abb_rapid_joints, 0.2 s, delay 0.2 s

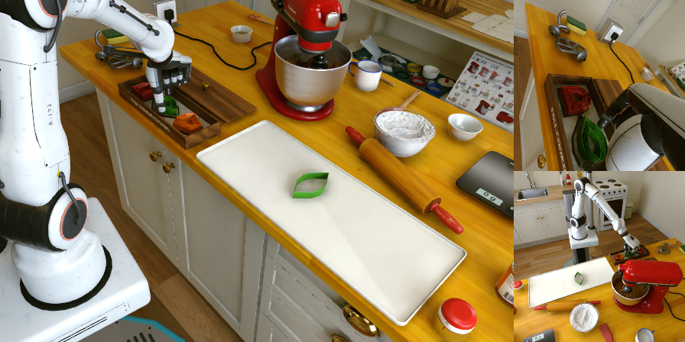R joints -39 10 117 19 20 -38, 481 406 954, 1 0 -100, 63 78 1, 41, tips 21 24 176, 21 110 178, 9 63 91, -14 59 82, -31 58 74. Torso joints 501. Base. Camera 39 -600 1649, 47 58 -67, 81 -58 6
MoveAbsJ [-39.2,10.4,116.8,18.8,20.1,-37.6], vmax, fine, tool0;
g_MoveTo 41.5;
Set_thumb [21.1,23.7,176.4];
Set_index [21.2,110.5,177.9];
Set_middle [9.0,62.6,91.2];
Set_ring [-14.2,58.9,81.8];
Set_little [-31.0,58.2,74.0];
Set_torso [501.0];
Set_base [0.0,0.0,0.0];

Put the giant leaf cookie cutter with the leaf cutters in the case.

MoveAbsJ [-35.1,5.8,116.9,18.1,26.5,-42.8], vmax, fine, tool0;
g_MoveTo 51.7;
Set_thumb [21.1,16.6,176.4];
Set_index [21.2,116.0,177.9];
Set_middle [9.0,62.2,102.2];
Set_ring [-14.2,58.3,87.1];
Set_little [-29.2,54.5,79.6];
Set_base [-0.1,-0.1,0.0];
